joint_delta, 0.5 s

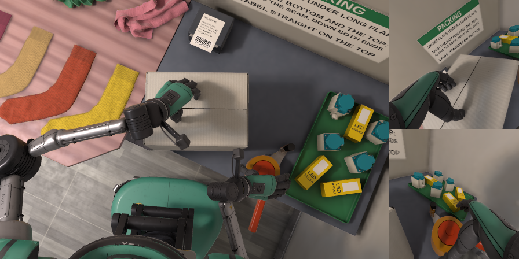R joints -25 18 -10 134 -38 -104 113, 287 -333 101, 33 -16 -93, -16 -98 11, 96, tips 15 -23 117, 21 116 118, 4 117 119, -12 117 115, -28 114 95. L joints 62 22 -67 108 43 -75 48, 441 -88 250, -4 -13 -99, -86 50 -3, 60, tips 15 -9 125, 21 -84 125, 4 -84 125, -13 -85 122, -28 -87 109. Torso joints 358. Base. Camera 269 -131 1199, 12 2 -99, 8 -100 -1

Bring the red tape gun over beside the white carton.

R496464511489478521475500t500499500i500500501m500500500r500499500l500500500 L467504477478474542496501t500501499i500501500m500499501r500500500l500500500 T526 B500500500
